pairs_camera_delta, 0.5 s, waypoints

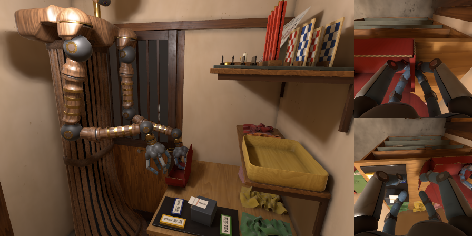R -96 319 1181, 29 92 26, 83 -38 41, 56, tips 0 -38 179, 38 0 179, 0 38 179, -38 0 179. L 58 389 1503, 21 96 20, -49 -7 87, 10, tips 0 16 177, 14 -1 177, 1 -14 177, -15 1 177. Base. Camera 1624, 2 -96 -26

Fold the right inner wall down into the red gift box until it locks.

R: position x=+17 y=+16 z=-8 rotation rx=+0.3 ry=-0.4 rz=+1.6 grip=-1 thumb thumb_x=+0 thumb_y=+0 thumb_z=+0 index index_x=-1 index_y=+0 index_z=+0 middle middle_x=+0 middle_y=-1 middle_z=+0 ring ring_x=+0 ring_y=+0 ring_z=+0 | L: position x=+0 y=+0 z=+0 rotation rx=+0.0 ry=+0.0 rz=+0.0 grip=-10 thumb thumb_x=+2 thumb_y=-21 thumb_z=-13 index index_x=-25 index_y=+17 index_z=-18 middle middle_x=-14 middle_y=+30 middle_z=-22 ring ring_x=+25 ring_y=-17 ring_z=-18 | base forward=+0 left=+0 turn_left=+0.0
